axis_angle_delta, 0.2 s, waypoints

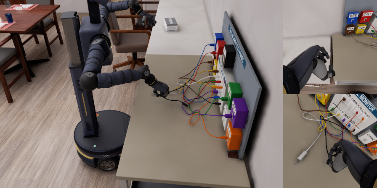R 409 -419 34, 0 6 -100, 100 -7 0, 0, tips 18 42 106, 19 54 108, 7 45 62, -10 43 56, -22 42 51. L 437 251 224, 4 -50 -87, -100 -7 0, 13, tips 17 -27 107, 17 -67 107, 6 -43 74, -10 -40 66, -21 -39 59. Base. Camera 173 -1664 941, 7 82 -57, 99 -12 -4

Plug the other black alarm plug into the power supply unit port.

right position: 1.3 -0.6 3.1; rotation: 0.20 -0.51 0.84 0.1; thumb: 0.6 2.8 -3.0; index: 0.9 -3.2 -3.1; middle: 0.0 0.0 0.0; ring: 0.0 0.0 0.0; little: 0.1 -0.1 0.0
left position: 0.0 0.0 0.0; gripper: 1.3; thumb: 0.0 0.0 0.0; index: 0.0 0.0 0.0; middle: 0.0 0.0 0.0; little: 0.0 0.1 -0.1
base: 0.0 0.0 0.0
